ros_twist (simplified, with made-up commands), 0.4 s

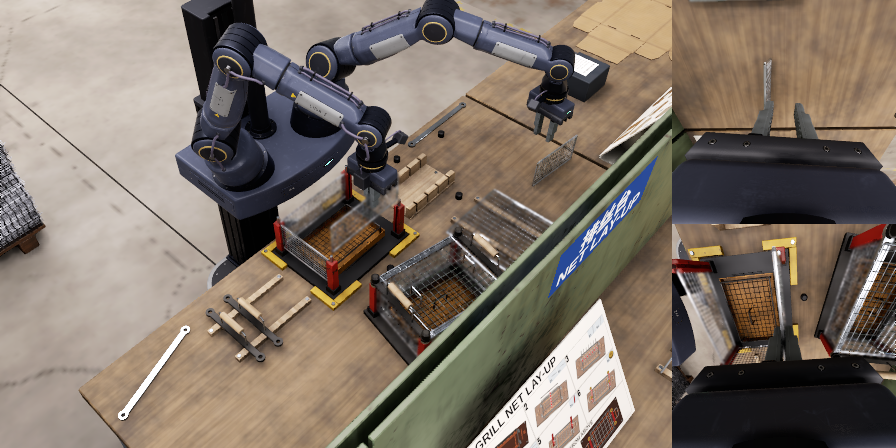R 467 -78 215, 0 -1 -100, 100 1 0, 4. L 589 463 141, 0 0 -100, -99 10 0, 30. Base. Camera 1244 -926 1430, -48 46 -75, 71 70 -4

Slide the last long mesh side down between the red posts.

right_twist: {linear: {x: 0.001, y: 0.003, z: -0.053}, angular: {x: 0.02, y: 0.01, z: 0.00}}
right_gripper: {position: 0.000}
left_twist: {linear: {x: 0.000, y: 0.000, z: 0.000}, angular: {x: 0.00, y: 0.00, z: 0.00}}
left_gripper: {position: 0.030}
cmd_vel: {linear: {x: 0.000, y: 0.000}, angular: {z: 0.000}}
